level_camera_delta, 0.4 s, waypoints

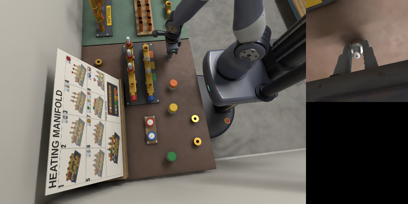R 111 771 532, 1 100 0, -11 0 99, 22. Base. Camera 801, 3 95 31, 100 -3 0

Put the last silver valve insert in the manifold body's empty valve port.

R493458500500500500494 B500500500
